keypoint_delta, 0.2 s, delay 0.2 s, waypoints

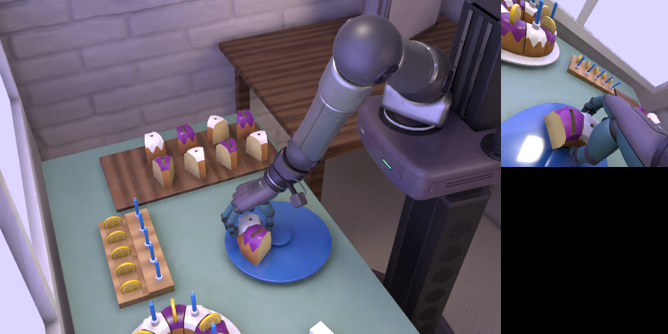R -4 886 816, -1 100 2, -99 -1 -11, 62, tips 15 7 124, 24 84 125, 7 84 125, -10 41 59, -22 41 54. Base. Camera 945, 0 65 76, 100 0 0

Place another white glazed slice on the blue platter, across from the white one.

R499492500512499501489499498t500495500i500508500m500508500r500500503l501498504 B500500500
